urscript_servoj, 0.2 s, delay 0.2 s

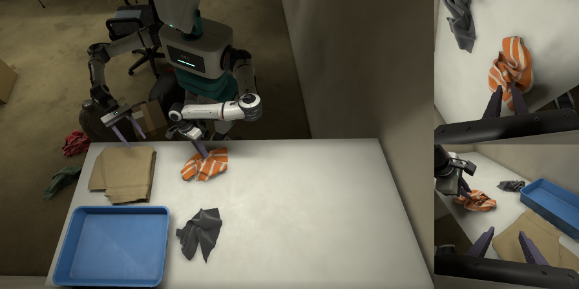R joints 88 41 -82 92 103 -54 -20, 569 -39 979, 27 65 -71, 93 -38 0, 69. L joints 103 36 -106 109 -98 102 -123, 451 251 902, 11 45 -88, -21 -86 -47, 24. Torso joints 308. Base. Camera 814 584 1869, -40 -27 -88, -48 87 -5
servoj([1.5403, 0.7091, -1.4368, 1.6086, 1.8030, -0.9366, -0.3576]) # right
rq_move(118) # right
servoj([1.8001, 0.6211, -1.8545, 1.9031, -1.7048, 1.7827, -2.1459]) # left
rq_move(208) # left
set_torso([0.308])
set_base([0.000, 0.000, 0.0000])

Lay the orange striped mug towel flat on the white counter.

servoj([1.5400, 0.7077, -1.4366, 1.6068, 1.8032, -0.9381, -0.3572]) # right
servoj([1.7877, 0.6258, -1.8632, 1.8760, -1.7249, 1.7644, -2.1734]) # left
set_base([0.000, 0.000, -0.0004])
